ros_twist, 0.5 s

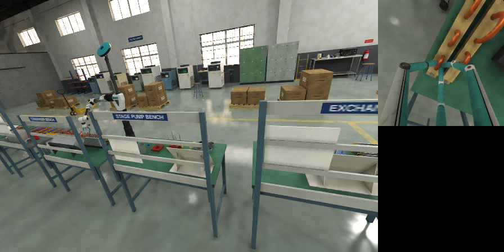R 383 -560 28, 0 0 -100, 100 -1 0, 10, tips 0 -19 200, 6 4 199, -6 4 199. Base. Camera 2020 2133 1079, -83 -37 -41, -35 93 -13

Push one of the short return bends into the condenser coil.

twist: {linear: {x: 0.027, y: 0.017, z: 0.174}, angular: {x: 0.00, y: 0.00, z: 0.12}}
gripper: {position: 0.006}
thumb: {thumb_x: 0.000, thumb_y: 0.000, thumb_z: 0.000}
index: {index_x: 0.000, index_y: 0.000, index_z: 0.000}
middle: {middle_x: 0.000, middle_y: 0.000, middle_z: 0.000}
cmd_vel: {linear: {x: 0.000, y: 0.000}, angular: {z: 0.000}}
